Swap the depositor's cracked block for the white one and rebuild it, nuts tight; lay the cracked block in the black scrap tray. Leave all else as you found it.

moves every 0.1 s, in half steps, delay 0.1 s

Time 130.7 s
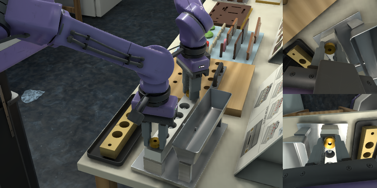C535 R507656425500600500404500529027e437560403 L533656476500600500538500408026e506555540

hold
hold
L500500500500500500500
R500500500500490500500 L499500502500490500500
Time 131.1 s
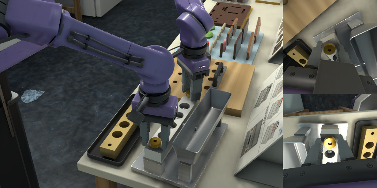C535 R507656425500600500404500529037e437561403 L533656476500600501538501408037e506555540

R500498500500450500500 L499500502500450500500e496492495
R500498500500404500500 L499500502500404500500
R500500500500372500500e497508488 L500500500501372498500
R498500499500360500500 L501498498500360497500
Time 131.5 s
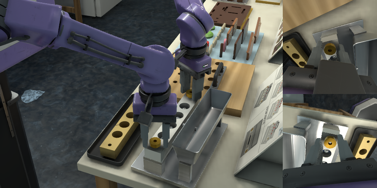C535 R507656425500600500401500487037e436562402 L533656476500600501573501432037e505554539

R500500500500358500500 L500498500500358497500
R500500500500358500500 L500500500498358499500
R499500502500358500500 L500500500500358500500e496488489
R500500500501358498500 L500500500500358500500
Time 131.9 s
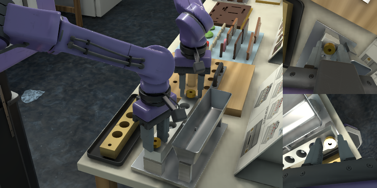C535 R507656425500600500443500418037e436564400 L533656476500600500600500508037e505553538

R500500500501356498500 L498500499500356500500
R498500499500356500500e498506493 L498500499500358497500
R498500499498358499500 L498500499500358497500e492486484
R500498500498358499500 L500498500501358498500
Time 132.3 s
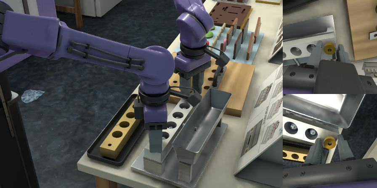C535 R507656425500600500524500403037e436565398 L533656476500600501561499580037e504550536

R500498500500358500500 L499500502500356500500
R500500500500358500500 L500498500500358500500e492484481
R501500498500358500500 L500500500498358499500
R500500500500358500500 L500498500498358499500
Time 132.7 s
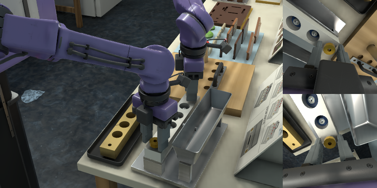C535 R507656425500600500588500452037e436567397 L533656476500600500481500598037e502548533

R500500500500358500500 L500500500500358500500
R499500502500358500500e500502497 L500500500500358500500e488480470
R499500502500358500500 L500500500500358500500
R500500500500356500500 L500500500501358498500
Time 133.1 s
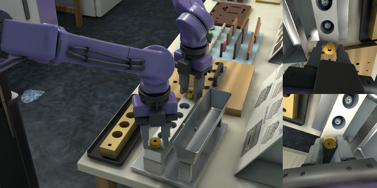C535 R507656425500600500594500533037e436568396 L533656476500600500415500552037e501545528

R498500499500356500500 L500500500501358498500
R500500500500368500500 L499500502500368500500
R500500500498410499500 L500498500500408500500
R500500500500454500500 L500498500500452500500
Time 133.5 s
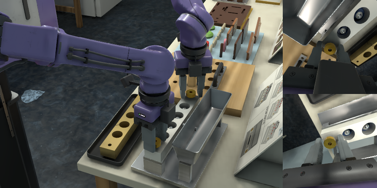C535 R507656425500600500545500589037e435569395 L533656476500600500402500479037e498542524

hold
R500498500500498500463 L500500500500498500463
hold
hold
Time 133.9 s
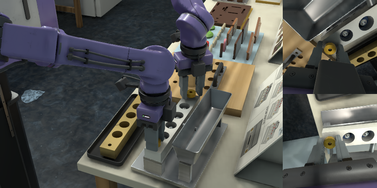C535 R507656425500600500540500592027e435569395 L533656476500600501404500472027e498541523

hold
R500500500500510500500 L500500500500512500500
R500500500500550500500 L500500500500552500500
R500500500500596500500e501492506 L500500500500596500500e510512520
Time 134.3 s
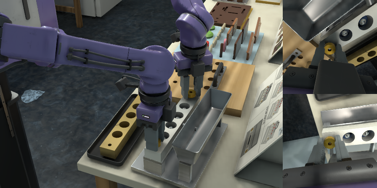C535 R507656425500600500546500589027e435569395 L533656476500600501402500480027e498542524

R500500500500628500500 L500500500500628500500
R500500500500640500500 L500500500500640500500
R500500500500642500500 L500500500499642502500
R500500500500644500500 L500500500500642503500e513518525
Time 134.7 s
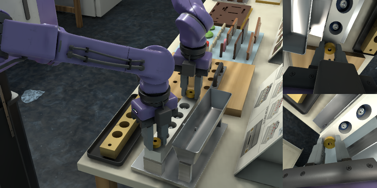C535 R507656425500600500595500531027e435568396 L533656476500600500416500554027e501545529

R500500500500642500500 L500500500502642501500
R500500500500642500500e501490508 L500500500502642501500
R500500500500642500500 L500500500502642501500
R500500500501644498500 L500500500502642501500
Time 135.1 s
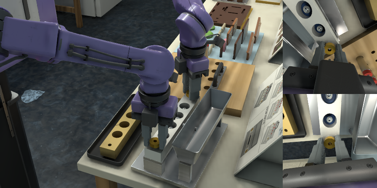C535 R507656425500600500587500450027e436566397 L533656476500600500484500599027e503548533

R500500500501644498500 L500500500502642501500
R500500500501642498500e501490508 L500500500500642500500e506514515
R500500500502642501500 L500500500500644500500
R500500500502642501500 L500500500500644500500
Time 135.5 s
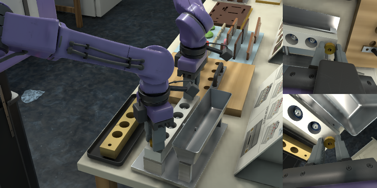C535 R507656425501600500521500402027e436565398 L533656476501600500562499578027e504550536

R500500500502642501500 L500500500502642501500
R500500500500642500500 L500500500502642501500
R500500500500642500500e503488512 L500500500502642501500e504510508
R500500500501644498500 L500500500500642503500
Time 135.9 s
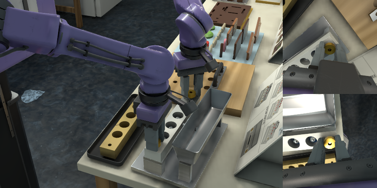C535 R507656425500600500442500419027e436564400 L533656476501600501600499506027e505553538

R500500500501644498500 L500500500500642503500
R500500500501644498500e502486514 L500500500500642503500e504508505
R500500500503642500500 L500500500500644503500
R500500500503632500500 L500500500502632501500
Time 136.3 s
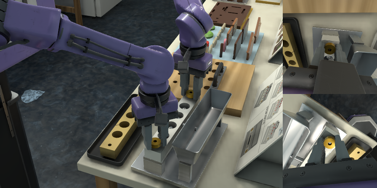C535 R507656425500600500401500489027e437562402 L533656476500600500572500430027e505554539

R500500500500592500500 L502500501502592501500
hold
L502500501502514501500
R500500500500502500500
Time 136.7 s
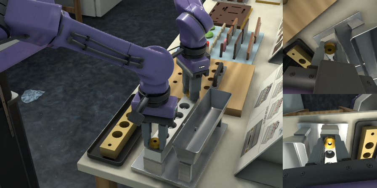C535 R507656425500600500404500529027e437561403 L533656476500600500538500408027e506555540

hold
hold
R500500500500500500510 L500500500500500500510
hold
hold
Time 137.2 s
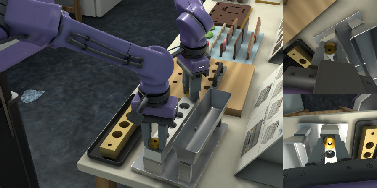C535 R507656425500600500404500529037e437561403 L533656476500600500537500407037e506555540

hold
R500500500500490500500 L500500500501488498500
R500500500500448500500 L500500500501448498500
R500500500500404500500 L500500500500404500500e497492490
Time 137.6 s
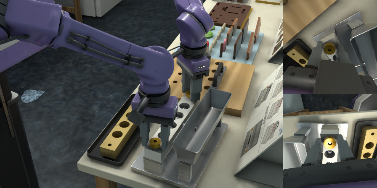C535 R507656425500600500403500522037e437561403 L533656476501600500545500410037e506555540

R500500500500372500500 L500500500500372500500
R500498500500360500500e500510490 L500500500500360500500
R500498500500358500500 L500500500500358500500
R498500499498358499500 L499500502498356499500
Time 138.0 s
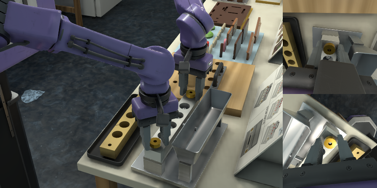C535 R507656425500600500415500447037e436563401 L533657476500600501595500467037e505553538

R497500500498358499500 L500500500500358497500
R499500502498358499500 L498498499501358498500e494486488
R500500500500358500500 L498498499500358500500
R501500498500358500500 L500500500500358500500
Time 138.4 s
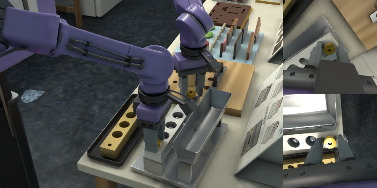C535 R507656425500600500482500402037e436565398 L533656476500600501588500548037e504552537

R501500498500358500500e499506494 L500500500498358499500
R500498500500356500500 L500500500501358498500e494484482
R500500500500356500500 L499498502501356498500
R499500502500358500500 L500500500500356500500
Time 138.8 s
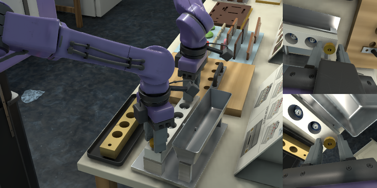C535 R507656425500600500561500421037e436566397 L533656476500600501523499597037e504550534

R498500499500358500500 L500500500500358500500e490482480
R500500500500358500500 L500500500498358499500
R500500500500358500500 L500498500501358498500
R500500500500358500500 L498500499501358498500
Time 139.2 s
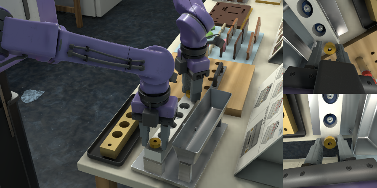C535 R507656425500600500600500492037e436568396 L533656476500600500443500582037e502547531

R500500500498358499500 L500500500500358500500
R500500500500358500500e498502499 L500500500498358499500e485480471
R500500500500358500500 L500498500498358499500
R500500500500368500500 L500498500500368500500
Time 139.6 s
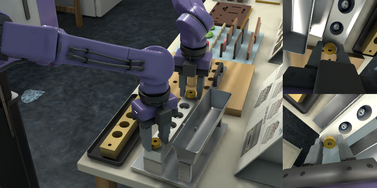C535 R507656425500600500573500568037e436568395 L533657476500600500401500513037e500543526

R498498499500408500500 L500500500500408500500
R498500499500452500500
L500500500500486500500
R502500501500498500463 L499500502500498500463
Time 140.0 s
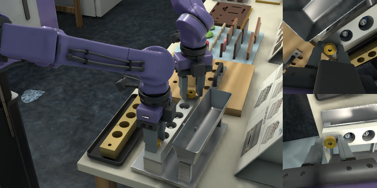C535 R507656425500600500540500592037e435569395 L533657476500600500404500473037e498542524

hold
hold
hold
R500500500498512499500 L500500500500512500500
R500500500500552500500 L500500500500552500500
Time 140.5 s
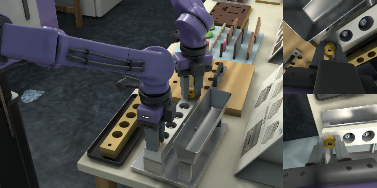C535 R507656425500600500540500592026e435569395 L533657476500600500404500472027e498542524

R500500500500596500500 L500500500500596500500
R500500500500628500500 L500500500500628500500
R500500500500638500500e501492506 L500500500500640500500
R500500500500642500500 L500500500500642500500
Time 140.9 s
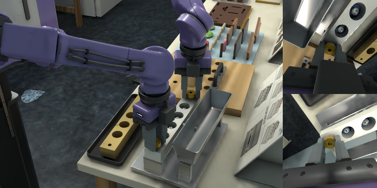C535 R507656425500600500581500559026e435569395 L533657476500600500403500526027e501545528

R500500500500642500500 L500500500502642501500e511516521
R500500500500644500500 L500500500502642501500
R500500500500642500500 L500500500502642501500
R500500500502642501500e501490508 L500500500502642501500
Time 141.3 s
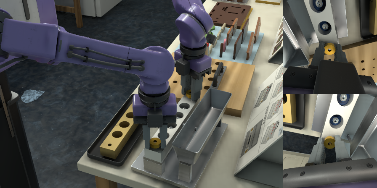C535 R507657425500600500598500479026e436567396 L533657476501600500454500589027e503548532

R500500500502642501500 L500500500502642501500
R500500500502642501500 L500500500502642501500
R500500500500644500500 L500500500502644501500e505512514
R500500500500644500500 L500500500502644501500
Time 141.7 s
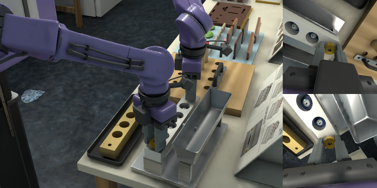C535 R507657425500600500550500414026e436566397 L533657476501600500535500594027e504551536

R500500500500644500500 L500500500502642501500
R500500500500642500500e501490511 L500500500502642501500
R500500500500642500500 L500500500502642501500
R500500500500642500500 L500500500502644501500e504508505
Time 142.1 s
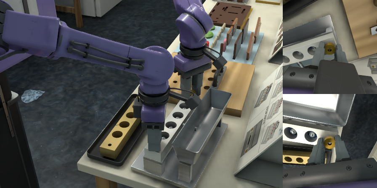C535 R507657425500600500469500405026e436564399 L533657476500600501593499537027e505553538

R500500500501642498500 L500500500502642501500
R500500500501642498500 L500500500500642503500
R500500500501642498500e502486514 L500500500500642503500
R500500500503642500500 L500500500500642503500
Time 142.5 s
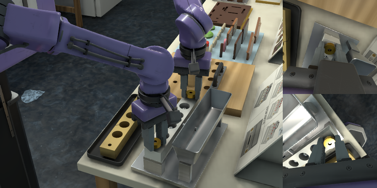C535 R507657425500600499409500459026e436563401 L533657476501600501590500456027e505554539

R500500500503632500500 L500500500502632501500
R500500500502592501500 L500500500502592501500
R500500500500548500500 L500500500502548501500
hold
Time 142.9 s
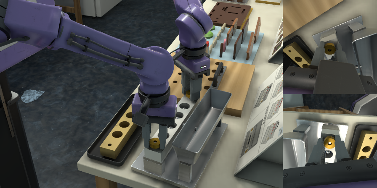C535 R507657425500600500404500526026e437561403 L533657476501600500541500409027e506556540

hold
hold
R500500500500500500511 L500500500502500501510
hold
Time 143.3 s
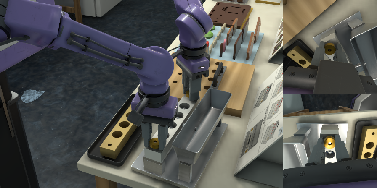C535 R507657425501600500404500529037e437561403 L533657476501600500538500407032e506556540

hold
hold
R500500500500490500500 L500500500500490500500e498494496
R500500500500454500500 L499500502500450500500e496492495
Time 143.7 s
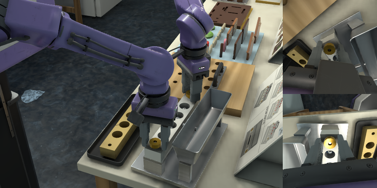C535 R507657425500600500404500529037e437561403 L533657476500600501539501408037e506556540

R500500500500414500500 L500498500498408499500
R498498499500384500500 L500500500500376500500
R498498499500374500500e496504489 L500498500500364500500
R500500500500372500500 L500500500500362500500
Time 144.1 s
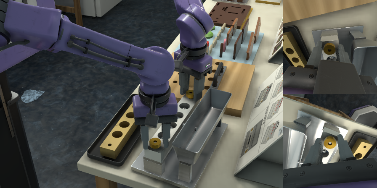C535 R507656425500600500404500472037e436563401 L533657476500600500584500446037e505554539

R500500500498372499500 L500500500500362497500
R500500500498372499500 L500500500500362497500e496488489
R500500500498372499500 L500500500501362498500
R500500500500372500500 L498498499500362500500
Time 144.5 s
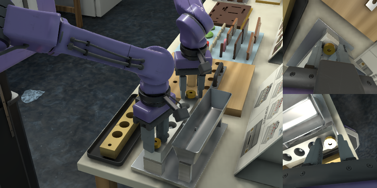C535 R507657425500600500449500414037e436564399 L533657476500600500597500524037e505553537

R500500500500372500500 L497500500500362500500
R500500500500372500500 L500500500498364499500e494486488
R500500500500372500500 L500500500498364499500
R500500500500370500500 L500498500501362498500
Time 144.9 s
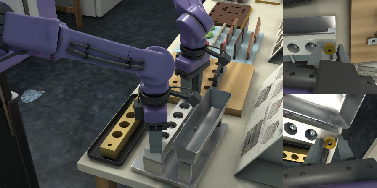C535 R507657425500600500521500402037e436566398 L533657476500600500550500587037e504551536

R498500499500370500500e498504496 L500498500500362500500
R498500499500372500500 L500500500500362500500
R500500500500372500500 L500500500500362500500e492484481
R500498500500372500500 L499500502500362500500
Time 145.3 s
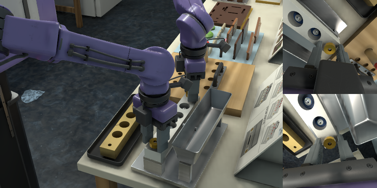C535 R507657425500600500583500444037e436567397 L533657476500600500471500596037e503549533

R500498500498372499500 L500498500501362498500
R498500499500372500500 L500500500501364498500
R499500502500372500500 L498500499501364498500
R500500500500372500500 L500500500500362500500e485480471
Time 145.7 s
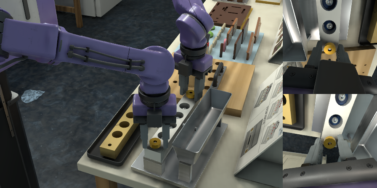C535 R507657425500600500599500515037e436568396 L533657476500600501411500546037e501546529

R500500500500382500500 L500500500500372500500
R500500500500418500500 L500498500500412500500
R500500500500458500500 L500498500500456500500
hold
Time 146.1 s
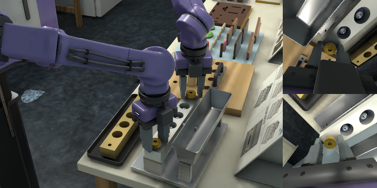C535 R507657425500600500577500564037e436569395 L533657476500600501401500489037e499543525

R500500500500498500463 L499500502500498500463
hold
hold
hold
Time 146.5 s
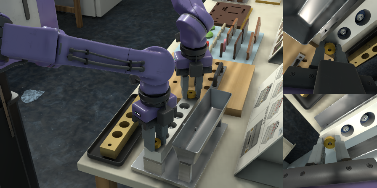C535 R507657425500600500576500565026e435569395 L533657476500600500401500488026e499543525

R500500500500510500500 L500500500500510500500
R500500500500552500500e501492506 L500502500500552500500
R500500500500596500500 L500502500500596500500
R500500500500628500500 L500502500500628500500
R500500500500640500500 L500502500500640500500
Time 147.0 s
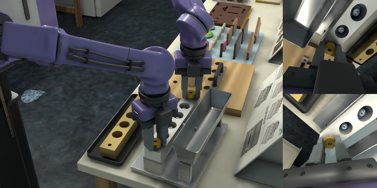C535 R507657425500600500593500537026e436568396 L533657476500600501402500521026e501545528

R500500500500642500500 L500502500500642500500
R500500500500642500500 L500502500500644500500
R500500500500642500500e501490508 L500502500499642502500e510516520
R500500500500642500500 L500502500500642503500
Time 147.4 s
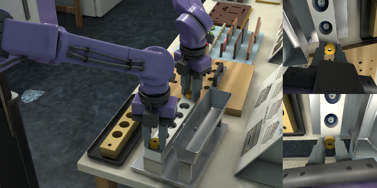C535 R507657425500600500590500456026e436567396 L533657476501600501450500586026e503548533

R500500500501642498500 L500502500500642503500
R500500500501642498500 L500502500502642501500
R500500500501644498500 L500502500500642500500
R500500500502644501500e501490511 L500502500500642500500
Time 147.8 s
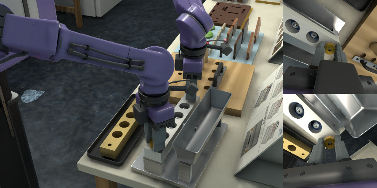C535 R507657425501600500528500404026e436566397 L533657476500600500530500595026e504551536

R500500500502644501500 L500502500500644500500
R500500500502642501500 L500502500502644501500e504510508
R500500500500642500500 L500502500502644501500
R500500500500642500500 L500502500502642501500
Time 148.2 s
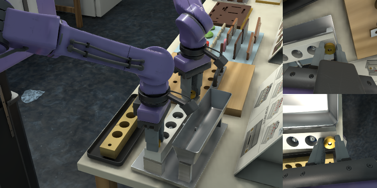C535 R507657425500600500447500415026e436564400 L533657476500600500591500541026e505553538

R500500500500642500500 L500502500502642501500
R500500500501642498500e502488514 L500502500500642500500e504508505
R500500500501642498500 L500502500502642501500
R500500500501644498500 L500502500502642501500
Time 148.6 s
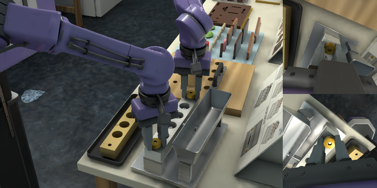C535 R507657425500600500402500482026e437562402 L533657476501600500592500460026e505554539

R500500500501644498500 L500502500502642501500
R500500500500632500500 L500502500500632503500
R500500500500592500500 L500502500500592503500
L500502500502548501500
